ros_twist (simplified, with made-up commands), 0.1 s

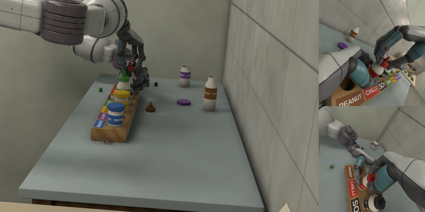R 590 350 147, -2 -1 -100, 53 85 -2, 26, tips 21 34 153, 34 80 154, 8 81 154. L 591 356 79, -10 -95 -31, -99 11 0, 41, tips 22 -27 153, 34 -88 154, 9 -89 154. Base. Camera 1040 -1432 554, -17 94 -29, 98 20 7

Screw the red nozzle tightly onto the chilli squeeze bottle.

right_twist: {linear: {x: -0.006, y: 0.002, z: -0.008}, angular: {x: 0.03, y: 0.02, z: -1.90}}
right_gripper: {position: 0.011}
right_thumb: {thumb_x: 0.000, thumb_y: 0.000, thumb_z: 0.000}
right_index: {index_x: 0.000, index_y: 0.000, index_z: 0.000}
right_middle: {middle_x: 0.000, middle_y: 0.000, middle_z: 0.000}
left_twist: {linear: {x: 0.000, y: 0.000, z: 0.000}, angular: {x: 0.00, y: 0.00, z: 0.00}}
left_gripper: {position: 0.026}
left_thumb: {thumb_x: 0.000, thumb_y: 0.000, thumb_z: 0.000}
left_index: {index_x: 0.000, index_y: 0.000, index_z: 0.000}
left_middle: {middle_x: 0.000, middle_y: 0.000, middle_z: 0.000}
cmd_vel: {linear: {x: 0.000, y: 0.000}, angular: {z: 0.00}}
